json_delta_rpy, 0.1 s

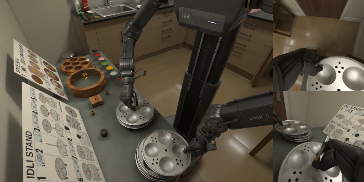R 415 -81 80, -14 39 -91, 94 35 0, 9, tips 13 24 105, 13 53 105, 6 38 55, -8 36 49, -18 35 45. L 420 213 57, 50 -53 -69, 47 -50 72, 0, tips 13 -37 103, 20 -47 104, 1 -45 104, -8 -34 50, -18 -33 45. Base. Camera 746 297 632, -50 -55 -67, -72 69 -2

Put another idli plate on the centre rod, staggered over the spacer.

{"right": {"grip": 0.16, "thumb": {"thumb_x": 0.0, "thumb_y": -1.9, "thumb_z": 0.0}, "index": {"index_x": 0.0, "index_y": 2.4, "index_z": 0.0}, "middle": {"middle_x": 0.0, "middle_y": 0.4, "middle_z": 1.3}}, "left": {"middle": {"middle_x": -0.4, "middle_y": 1.0, "middle_z": 0.5}}}
